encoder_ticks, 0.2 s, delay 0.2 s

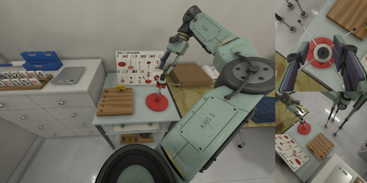R joints 64 117 -90 64 -36 116 -113, 679 -179 313, -29 42 -86, 81 58 1, 46. Torso joints 574. Base. Head -3 45. Camera 237 -4 586, 70 -4 -71, -5 -100 0
2772,3384,1021,2780,1639,3363,763,46,574,0,0,2048,2015,2564

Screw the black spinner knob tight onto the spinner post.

2798,3415,1092,2924,1444,3305,483,46,575,0,0,2048,2016,2565
